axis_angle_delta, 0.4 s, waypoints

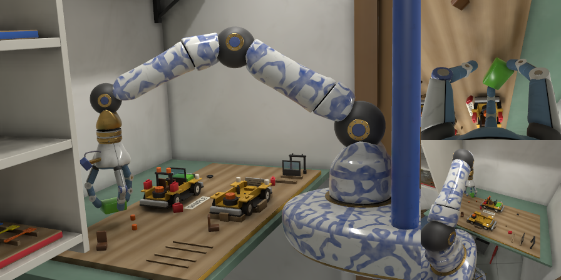R 601 222 84, 1 1 -100, 85 -53 0, 62, tips 0 -36 147, 35 21 147, -34 21 147. Base. Camera -203 1212 471, 46 -86 -20, -89 -46 -6

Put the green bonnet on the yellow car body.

position: -5.8 -7.5 2.3; rotation: -0.01 0.00 1.00 29.2; gripper: 4.6; thumb: 0.0 0.0 0.0; index: -1.5 -0.4 -0.4; middle: 1.4 -0.4 -0.3
base: 0.0 0.0 0.0
